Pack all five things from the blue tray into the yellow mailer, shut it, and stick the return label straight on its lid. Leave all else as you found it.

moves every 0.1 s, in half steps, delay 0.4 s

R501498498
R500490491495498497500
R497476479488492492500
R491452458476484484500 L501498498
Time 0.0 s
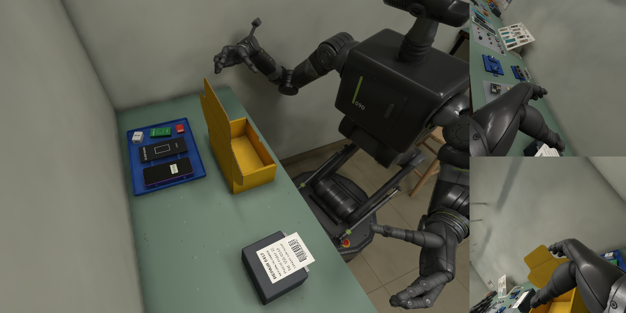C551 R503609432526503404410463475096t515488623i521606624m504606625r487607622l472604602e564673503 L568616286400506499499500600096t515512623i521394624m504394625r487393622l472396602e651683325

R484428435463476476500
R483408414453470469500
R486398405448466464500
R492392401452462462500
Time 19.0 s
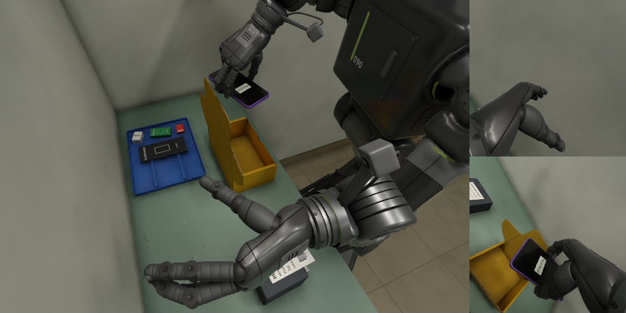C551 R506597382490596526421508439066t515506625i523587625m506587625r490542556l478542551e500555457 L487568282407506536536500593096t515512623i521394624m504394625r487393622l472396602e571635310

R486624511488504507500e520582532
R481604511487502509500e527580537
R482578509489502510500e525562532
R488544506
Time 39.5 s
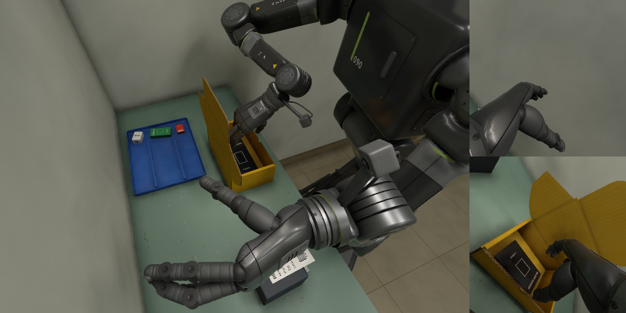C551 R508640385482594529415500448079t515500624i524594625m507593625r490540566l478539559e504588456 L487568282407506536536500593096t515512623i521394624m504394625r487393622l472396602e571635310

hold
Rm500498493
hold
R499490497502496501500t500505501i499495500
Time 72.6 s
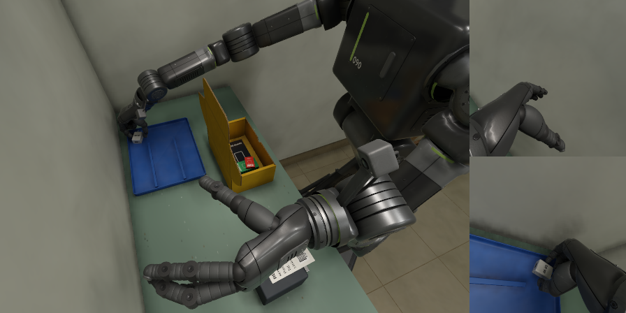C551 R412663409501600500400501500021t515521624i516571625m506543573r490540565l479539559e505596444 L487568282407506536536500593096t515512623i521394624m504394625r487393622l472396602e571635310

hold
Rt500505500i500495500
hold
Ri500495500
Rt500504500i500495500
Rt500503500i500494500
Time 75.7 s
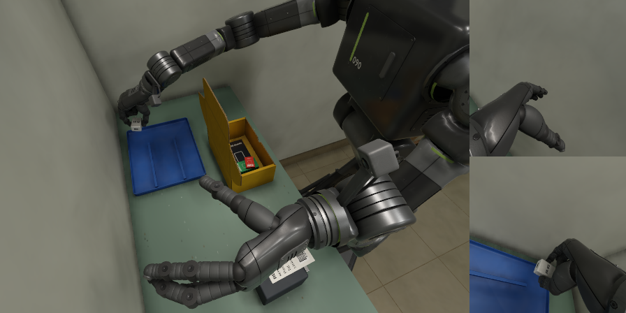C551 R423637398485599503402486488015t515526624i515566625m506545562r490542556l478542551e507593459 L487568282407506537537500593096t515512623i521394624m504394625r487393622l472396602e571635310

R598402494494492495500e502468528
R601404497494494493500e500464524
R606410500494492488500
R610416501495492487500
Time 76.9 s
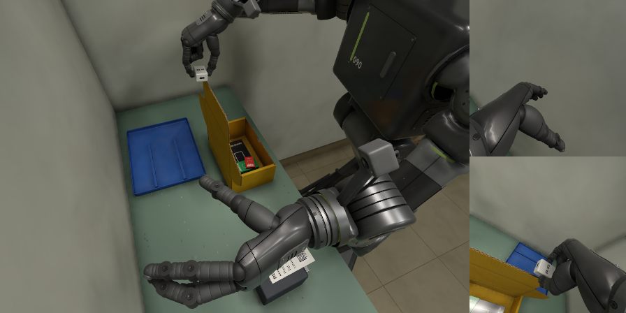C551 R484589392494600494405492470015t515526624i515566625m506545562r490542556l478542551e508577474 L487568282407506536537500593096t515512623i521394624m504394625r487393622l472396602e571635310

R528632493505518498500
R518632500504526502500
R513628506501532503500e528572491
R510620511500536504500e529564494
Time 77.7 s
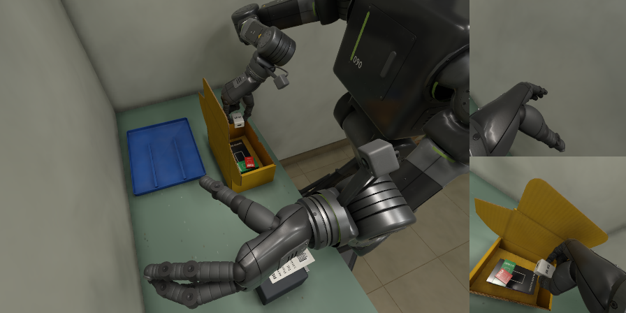C551 R502631389503600501401503483015t515526624i515566625m506545562r490542556l478542551e514597470 L487568282407506536537500593096t515512623i521394624m504394625r487393622l472396602e571635310

hold
hold
hold
R501512498500508500500
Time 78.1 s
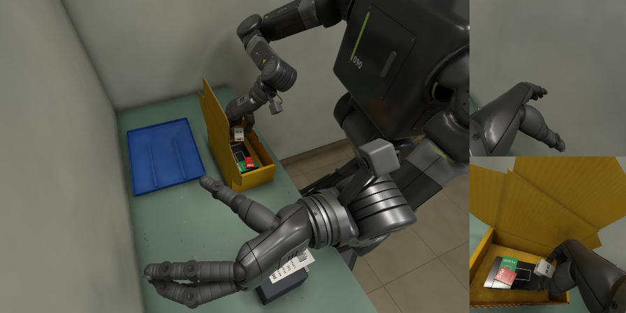C551 R503643391500600500400500496015t515526624i515566625m506545562r490542556l478542551e517602470 L487568282407506536537500593096t515512623i521394624m504394625r487393622l472396602e571635310

R501528498500516500500
R499550497500524500500
R499564497500526500500
R501570498500518500500e516530485
R502566501e513520495
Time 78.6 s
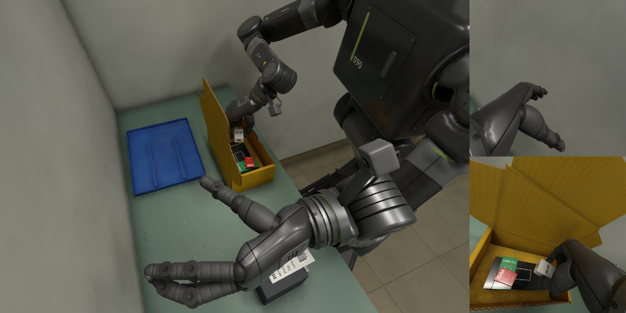C551 R503644390500600500400500500015t515526624i515566625m506545562r490542556l478542551e517602469 L487568282407506536536500593096t515512623i521394624m504394625r487393622l472396602e571635310

R499544502t502512497r500501500
R500524500
R502508501
hold
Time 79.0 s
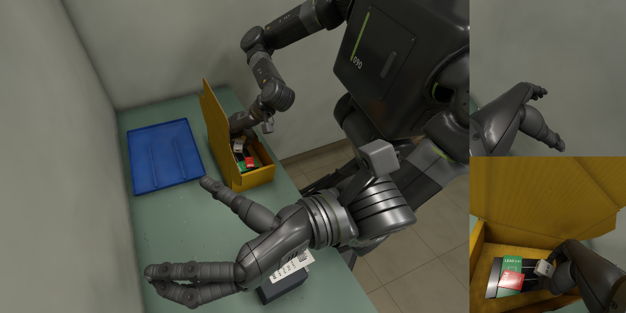C551 R503656390500600500401500514015t515526624i515566625m506545562r490542556l478542551e520609465 L487568282407506536536500593096t515512623i521394624m504394625r487393622l472396602e571635310

hold
hold
Rt500506499i500494499
Rt499500500i500499500
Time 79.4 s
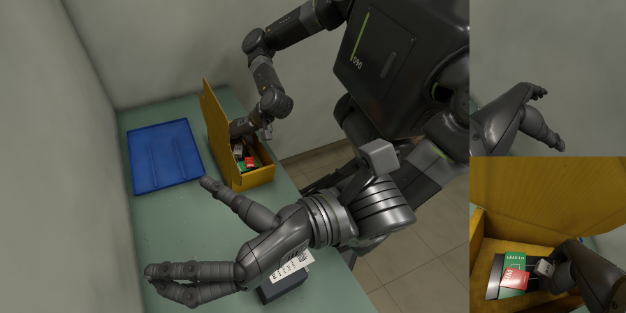C551 R503661390500600500401500514015t516526624i515566625m506545562r490543556l478542551e521611465 L487568282407506536537500593096t515512623i521394624m504394625r487393622l472396602e571635310

Rt500499500i500501500
Rt500498500i500501500
R500498500t500498500i500502500
Rt500497500i500503500
Rt500495500i500506500m500499504r500500503l500499503
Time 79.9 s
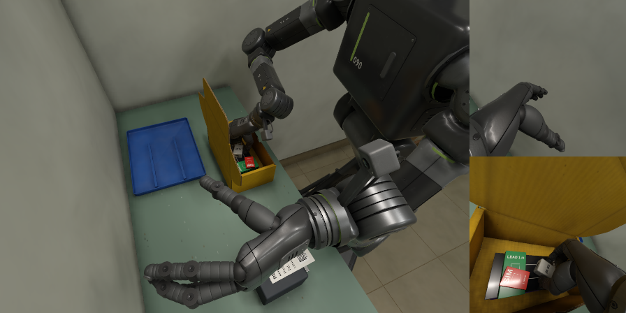C551 R503661390500600500401500514016t516525624i515567626m506545562r490543556l478542551e521611466 L487568282407506536536500593096t515512623i521394624m504394625r487393622l472396602e571635310

Rt500496500m500498507r500499504
Ri500504500m500499508r500497505l501498506
Rm500499507r500498505l500499503
Rm500500505r500500504l500500503
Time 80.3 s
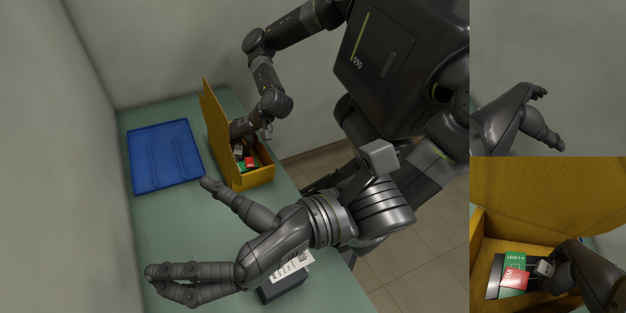C551 R503661390500600500401500514020t515522624i515570626m506545562r490543556l478542551e521611465 L487568282407506536536500593096t515512623i521394624m504394625r487393622l472396602e571635310

Rr500501503l500500502
Rr500500502
Rm500500501r500500502
Rl501500501
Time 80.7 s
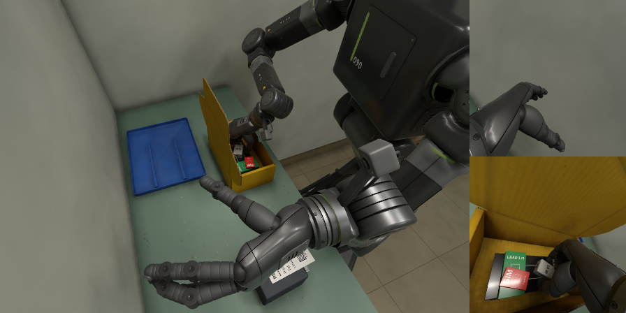C551 R503661390500600500401500514025t515519624i515574626m507543572r490540563l478540556e521611465 L487568282407506536536500593096t515512623i521394624m504394625r487393622l472396602e571635310

Rr500500501
R500494500
R500488500l500499501
R500470500
R502450501500496500500
R503430504500488500500
R507416503500480500500e477460516
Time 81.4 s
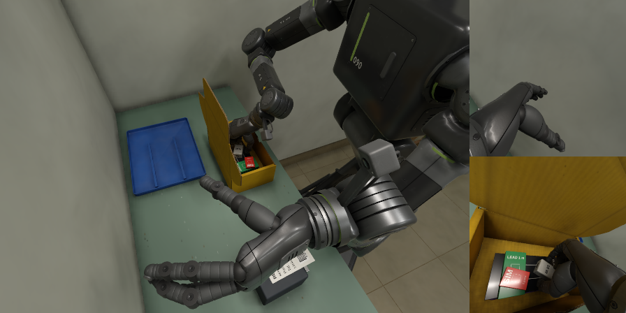C551 R503661390500600500401500514025t515519624i515575626m507543574r490541566l479540559e521611465 L487568282407506536536500593096t515512623i521394624m504394625r487393622l472396602e571635310

R513418506500478500500
R514436507500482500500
R513464506500488500500
R507484503
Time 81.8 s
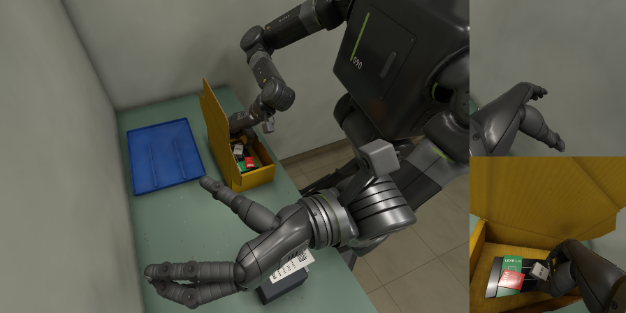C551 R503651390500600500400500509025t515519624i515575626m507543574r490541566l478539559e518606467 L487568282407506536537500593096t515512623i521394624m504394625r487393622l472396602e571635310

hold
hold
hold
hold
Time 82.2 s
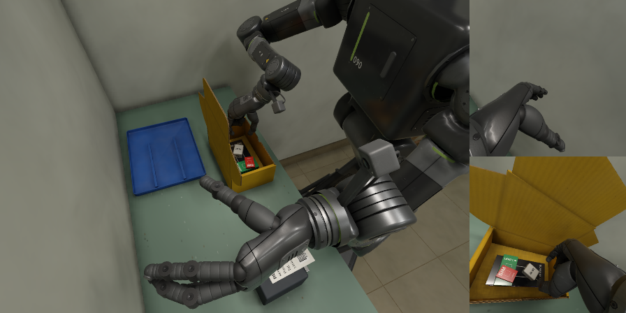C551 R505641391500600500400500498025t515519624i515575626m507543574r490541566l478539559e517602469 L487568282407506536537500593096t515512623i521394624m504394625r487393622l472396602e571635310

hold
hold
R500500500
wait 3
B497499501
B487497504
B473495507
B460492511
B449490514
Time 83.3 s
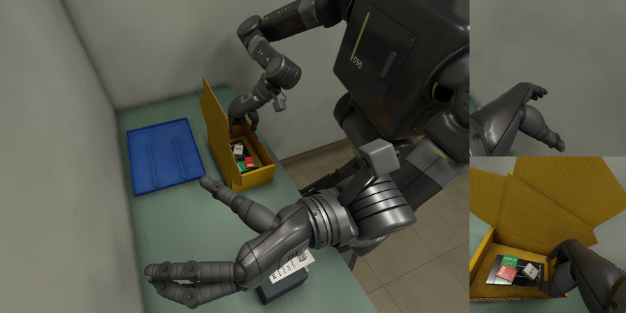C551 R505640391500600500400500498025t515519624i515575626m507543574r490541566l478539559e517602469 L487568282407506536536500593096t515512623i521394624m504394625r487393622l472396602e571635310

B443488516
B441488515
B444488515
B451490514
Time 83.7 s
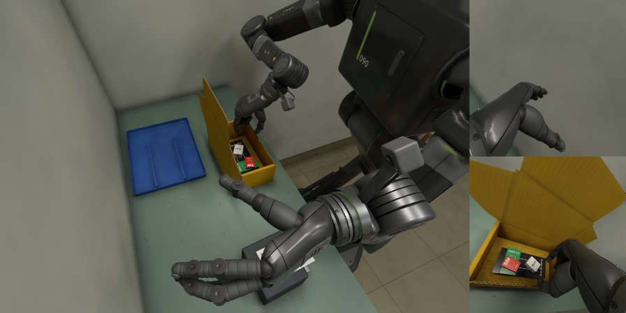C551 R513641393500600500400500496025t515519624i515575626m507543574r490541566l478539559e524602472 L496569283406506535535499594096t515512623i521394624m504394625r487393622l472396602e582635313

B461492511
B474495507
B488497503
hold
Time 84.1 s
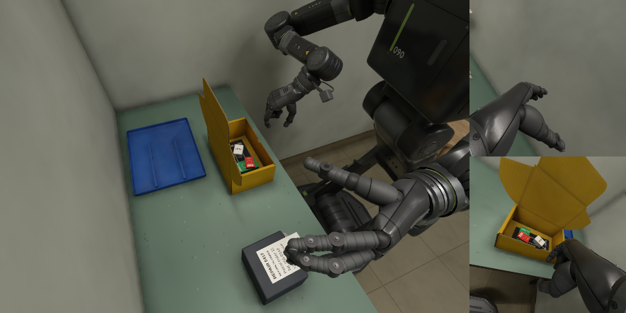C551 R536640400500600500400500492025t515519624i515575626m507543574r490541566l478539559e542602478 L525568289405506531531500595096t515512623i521394624m504394625r487393622l472396602e607635322

hold
hold
hold
hold
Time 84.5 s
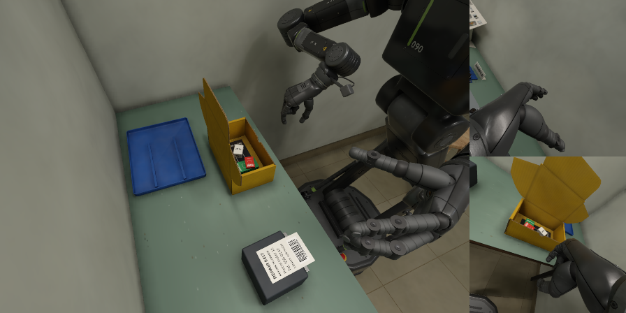C551 R548640403499600499401499489025t515519624i515575626m507543574r490541566l478539559e551602482 L539568293404506528528500596096t515512623i521394624m504394625r487393622l472396602e619635328

hold
R502498501
hold
hold
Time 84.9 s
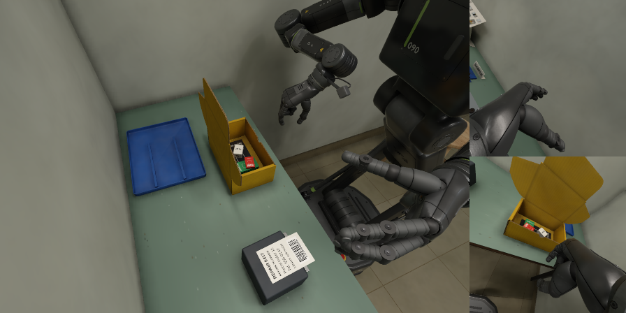C551 R546641403500600500401500489025t515519624i515575626m507543574r490541566l478539559e551602482 L537569292404506528528500596096t515512623i521394624m504394625r487393622l472396602e619635328

hold
Li501500500r500507501l500501501
Li502500500m501500500r500533498l502518507
Lm502500500r502562474l505549500
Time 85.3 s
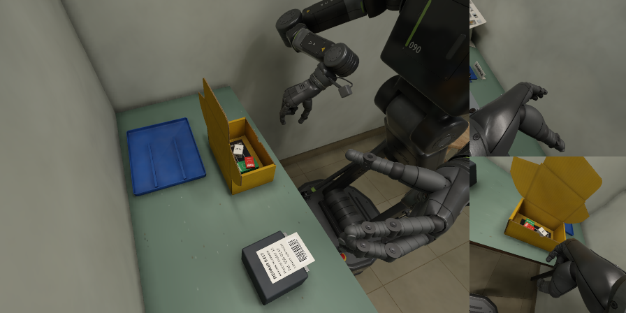C551 R546640403500600500401500489025t515519624i515575626m507543574r490541566l478539559e551602482 L538568292404506528528500596096t515512623i521394624m504394625r487393622l472396602e619635328

Li502500500r502556453l507563474
Lr503533451l505545454
Lr502508471l503517458
Ll500501479
